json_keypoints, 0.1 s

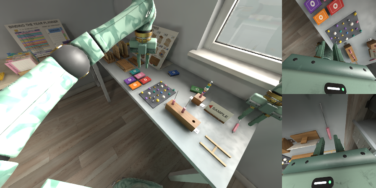R 480 -455 60, -25 24 -94, -69 -72 0, 31. L 631 61 218, 1 0 -100, 1 -100 0, 26. Base. Camera 206 11 476, 66 9 -74, 14 -99 0
{"right": {"points": [510.0, -483.9, 172.3, 497.5, -436.9, 59.7, 462.6, -473.4, 59.7]}, "left": {"points": [629.8, 61.3, 337.6, 630.8, 37.7, 217.7, 630.5, 84.2, 217.6]}, "base": [0.0, 0.0, 0.000]}

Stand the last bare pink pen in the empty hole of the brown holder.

{"right": {"points": [509.0, -483.8, 161.5, 497.2, -437.4, 48.6, 462.2, -473.8, 48.6]}, "left": {"points": [629.3, 61.9, 337.8, 630.4, 38.0, 217.9, 630.1, 84.5, 217.7]}, "base": [0.1, -0.1, 0.000]}
